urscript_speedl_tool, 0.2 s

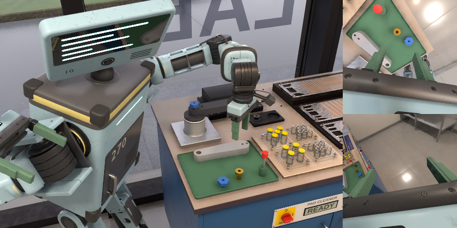R -275 411 522, 88 42 -22, -23 -4 -97, 110. L 194 636 905, 0 100 0, -60 0 -80, 58. Base. Camera 860, -3 52 85, 100 5 0

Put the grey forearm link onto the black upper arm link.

speedl(in_tool([0.000, 0.000, 0.000, 0.00, 0.00, 0.00]), a=5) # right
rq_move(0) # right
speedl(in_tool([-0.071, -0.076, 0.085, 0.09, 0.10, -0.48]), a=5) # left
rq_move(94) # left
set_base([0.000, 0.000, 0.00])
